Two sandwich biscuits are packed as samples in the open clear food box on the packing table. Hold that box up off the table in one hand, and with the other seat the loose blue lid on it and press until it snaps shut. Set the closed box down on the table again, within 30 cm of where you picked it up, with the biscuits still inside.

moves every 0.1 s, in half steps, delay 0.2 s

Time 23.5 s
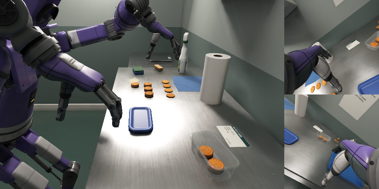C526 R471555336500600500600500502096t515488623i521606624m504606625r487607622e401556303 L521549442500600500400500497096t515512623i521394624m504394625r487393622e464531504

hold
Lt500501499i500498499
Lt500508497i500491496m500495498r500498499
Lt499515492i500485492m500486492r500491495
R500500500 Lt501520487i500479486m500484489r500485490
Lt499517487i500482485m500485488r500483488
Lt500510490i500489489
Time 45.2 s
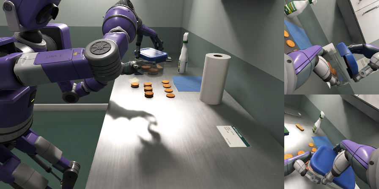C526 R507552467510599506585488551095t514492624i521604624m504601625r488601621e473538383 L506568469552481416415499448071t515498625i520412625m504413626r487414622e398620502

R490520503
R498518500
R502516498
R502514498t500518503i499494502m500492501
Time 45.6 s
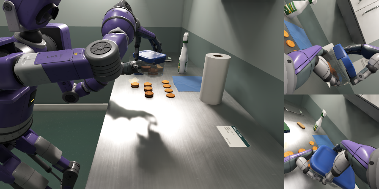C526 R505555468512599502585489552095t514492624i521604624m504601625r488601621e473539384 L506568469552481416415499448071t515498625i520412625m504413626r487414622e398620502

R502510500
R505506503498500502500
R505506503497500505500
R502508502495500509500
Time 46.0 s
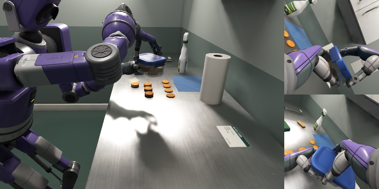C526 R506558467511599502585489552096t515492624i521605624m504601626r487601621e473540384 L506568469552481416415499448071t515498625i520412625m504413626r487414622e398620502

R500508500495502509500
R498506498497500506500
R498504500499500504500
R500504500
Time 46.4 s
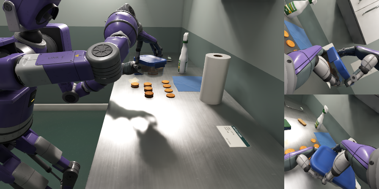C526 R506560467506600499585496552096t515492624i521605624m504601626r487601621e473540386 L506568469552481416415499448071t514498625i520412625m504413626r487414622e398620502

hold
hold
R500502500498500500500
Rt498517502i500493502
hold
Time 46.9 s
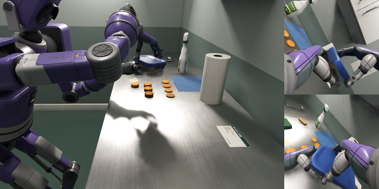C526 R506560467505600498585497552096t515492624i521605624m504601626r487601621e473540386 L506568469551481416415499448071t514498625i520412625m504413626r487414622e398620502

Rt498520502i500491502m501491500
R498506498t499528502i500487503m501489500r501492501
R498510498t499529502i500487503m501488500
R500512498i500487503
